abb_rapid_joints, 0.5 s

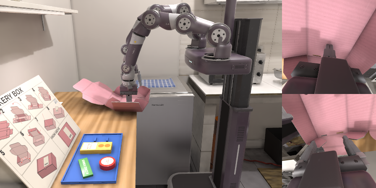R joints -11 44 35 67 5 42 -73, 466 -99 990, -16 4 -99, 97 -18 -16, 91. L joints -16 71 -1 88 0 21 -78, 484 65 915, 0 0 -100, -100 6 0, 0. Torso joints 883. Base. Camera 430 1230 1378, -1 -95 -32, -100 2 -1
T_ROB_R: MoveAbsJ [-10.5,43.9,35.4,67.3,5.4,42.4,-73.3], vmax, fine, tool0;
T_ROB_R: g_MoveTo 91.0;
T_ROB_L: MoveAbsJ [-16.1,71.5,-0.9,88.1,0.3,21.5,-77.8], vmax, fine, tool0;
T_ROB_L: g_MoveTo 0.0;
Set_torso [883.5];
Set_base [0.0,0.0,0.0];

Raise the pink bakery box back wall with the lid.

T_ROB_R: MoveAbsJ [-9.9,46.5,34.1,65.4,3.3,46.1,-82.9], vmax, fine, tool0;
T_ROB_R: g_MoveTo 94.0;
T_ROB_L: MoveAbsJ [-16.0,72.7,-0.9,87.1,0.2,21.4,-77.6], vmax, fine, tool0;
T_ROB_L: g_MoveTo 5.0;
Set_torso [882.3];
